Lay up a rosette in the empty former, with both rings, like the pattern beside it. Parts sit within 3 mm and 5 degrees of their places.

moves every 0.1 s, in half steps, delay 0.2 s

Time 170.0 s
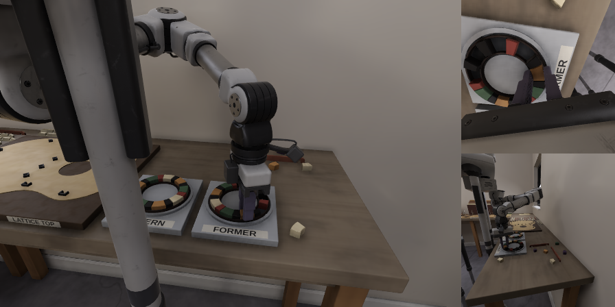C526 R509584348500600500522501403020e461497418

hold
R500502500498500500510
R500502500498500500509
hold
hold
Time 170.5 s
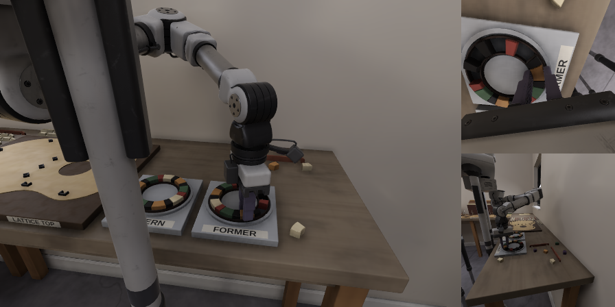C526 R509584348500600500522500402020e461497418

hold
hold
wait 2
R502482502
R506466509
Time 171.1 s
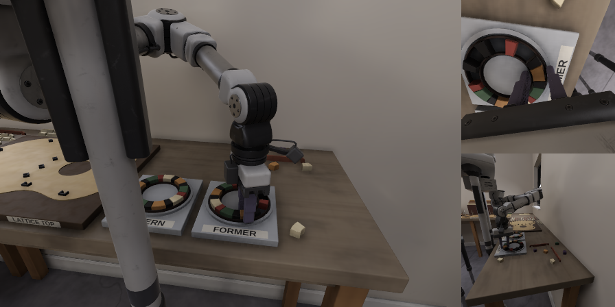C526 R509584348500600500522500402029e460497418

R520462524
R536468544500504500500
R555480566
R569494584500506500500
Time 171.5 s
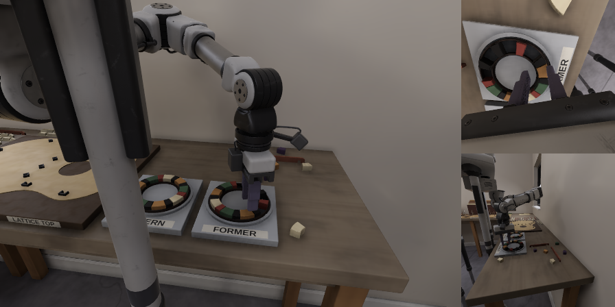C526 R512578351500600500521500402029e458495418

R574500590500506500500
R575500594502506500500
R577500594502506500500
R577500594500506498500
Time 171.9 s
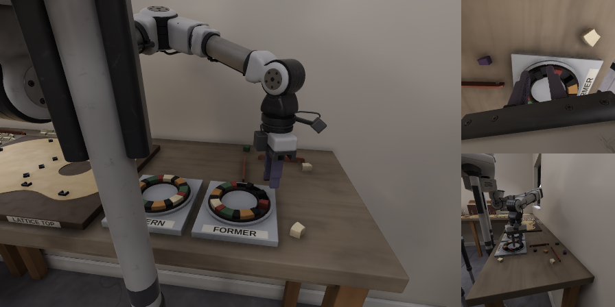C526 R526576369499600500517500401029e455496420

R577500594500506498500
R577500594502506500500
R577500592502506500500
R572502587
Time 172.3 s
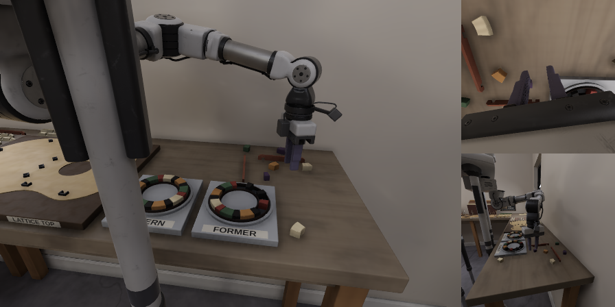C526 R542576389499600499513499401029e459500420

R560518571502504498500
R546532554502504498500
R527536531
R513528514
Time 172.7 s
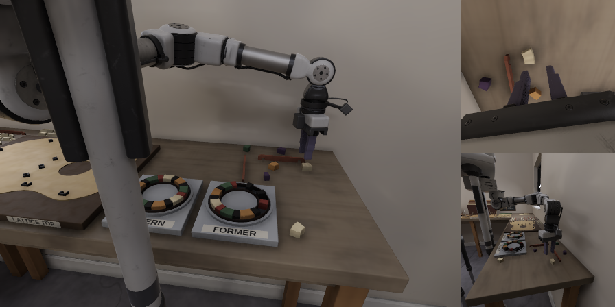C526 R556579406499600500509500400029e467505416

R505516503
hold
hold
hold
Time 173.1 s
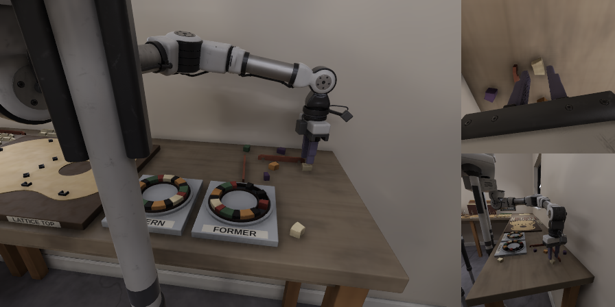C526 R559584410500600500509500400029e470509415

R500506498
R500514498
R500522500
R502524500500500500471
R500518500
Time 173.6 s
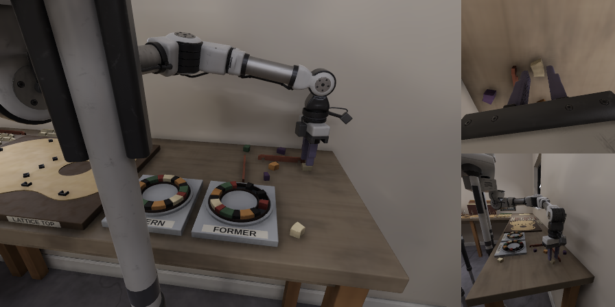C526 R559586409500600500509500400029e470510415

R500508500
R500502500
hold
hold
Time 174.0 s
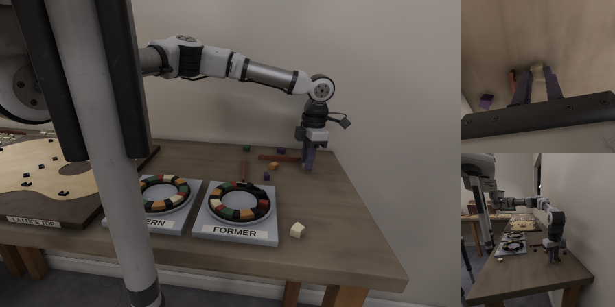C526 R559589409500600500509500400021e471512415

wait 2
R500484498
R496464493500498500500
R483444479500490500500
R468438458500482500500
